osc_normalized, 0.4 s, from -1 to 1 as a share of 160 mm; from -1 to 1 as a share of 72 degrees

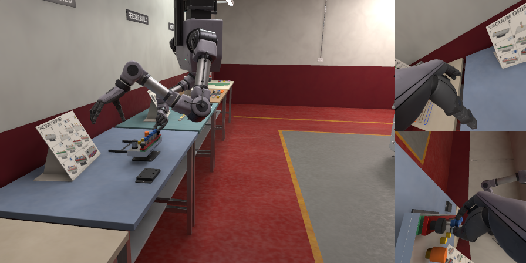R 198 -196 144, 68 44 -59, -41 89 19, 8, tips 15 31 124, 22 62 125, 5 45 63, -12 43 56, -28 40 51. L 498 375 335, 0 0 -100, -100 0 0, 96, tips 15 12 123, 26 -105 124, 5 -106 125, -16 -106 122, -40 -102 103. Base. Camera 557 1730 615, -30 -92 -24, -95 30 1

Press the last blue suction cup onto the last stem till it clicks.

[-0.021, -0.016, 0.196, -0.047, 0.062, 0.086, 0.57, 0.003, -0.063, 0.000, 0.007, 0.061, 0.001, 0.000, -0.009, 0.038, 0.000, -0.010, 0.032, 0.001, -0.007, 0.027, 0.000, 0.000, 0.000, 0.000, 0.000, 0.000, -1.00, 0.000, 0.000, 0.000, 0.000, 0.000, 0.000, 0.000, 0.000, 0.000, 0.000, 0.000, 0.000, 0.000, 0.000, 0.000, 0.000, 0.000, 0.000]
